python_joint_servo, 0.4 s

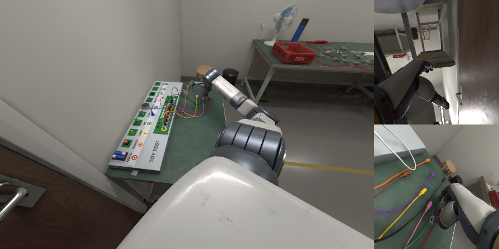R joints -13 60 30 86 34 -71 31, 408 -727 772, -9 -10 -99, 65 -76 2, 10, tips 17 29 106, 17 65 108, 7 43 74, -10 40 66, -22 39 59. L joints -41 13 11 54 144 -107 56, 92 278 596, 68 -20 70, -24 85 47, 96, tips 15 12 123, 21 -106 124, 4 -106 125, -13 -107 122, -28 -104 102. Torso joints 580. Base. Head -55 48. Camera 95 -64 1289, 38 -54 -75, -82 -57 0
right.servo_j([-0.234, 1.045, 0.516, 1.501, 0.594, -1.239, 0.533])
right.gripper.move(0.010)
right.move_thumb(0.017, 0.029, 0.106)
right.move_index(0.017, 0.065, 0.108)
right.move_middle(0.007, 0.043, 0.074)
right.move_ring(-0.010, 0.040, 0.066)
right.move_little(-0.022, 0.039, 0.059)
left.servo_j([-0.718, 0.224, 0.199, 0.936, 2.515, -1.860, 0.986])
left.gripper.move(0.096)
left.move_thumb(0.015, 0.012, 0.123)
left.move_index(0.021, -0.106, 0.124)
left.move_middle(0.004, -0.106, 0.125)
left.move_ring(-0.013, -0.107, 0.122)
left.move_little(-0.028, -0.104, 0.102)
torso.move(0.580)
base.move(0.000, 0.000, 0.000)
head.move(-0.960, 0.844)

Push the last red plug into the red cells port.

right.servo_j([-0.417, 1.073, 0.748, 1.379, 1.136, -1.028, -0.427])
right.move_thumb(0.017, 0.029, 0.107)
right.move_middle(0.007, 0.043, 0.073)
right.move_ring(-0.010, 0.040, 0.067)
right.move_little(-0.021, 0.039, 0.059)
head.move(-0.958, 0.843)
